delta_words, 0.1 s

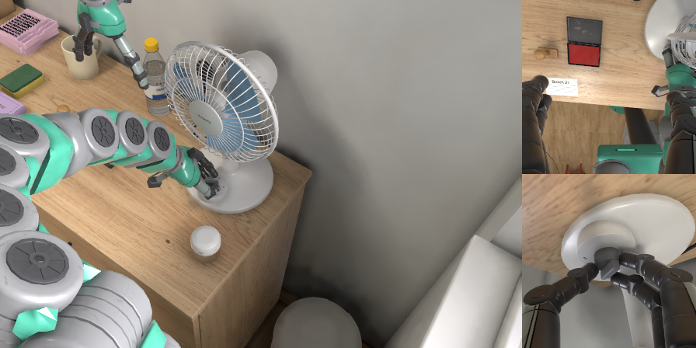R -52 863 651, 49 82 31, -41 -10 90, 17, tips 0 -20 145, 12 19 146, -12 9 143. L -244 627 736, 0 100 0, 85 0 -52, 126, tips 0 75 145, 12 -74 147, -12 -74 147. Camera 923, 5 79 61, 100 -7 0

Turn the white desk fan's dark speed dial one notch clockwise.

R left 1 down 1 away 1 close 15t500515494i500489496m500499499 L right 0
